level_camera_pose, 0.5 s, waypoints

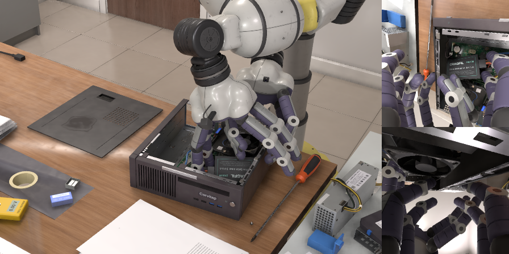R 177 820 1155, -14 52 -84, 99 6 -13, 46, tips 29 -35 234, 29 36 235, -29 36 234, -29 -36 235. L 151 844 1128, 37 92 -10, -85 38 37, 202, tips 29 116 235, 29 -115 234, -29 -115 235, -29 115 235. Camera 930, 1 55 84, 100 -2 0
R544705539486552416599506487046t500500500i500500500m500500500r500500500 L538711532537592490415538537202t500500500i500500500m500500500r500500500

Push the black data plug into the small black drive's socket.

R545705540479550416598505479046t500499500i500501500 Lm500500499
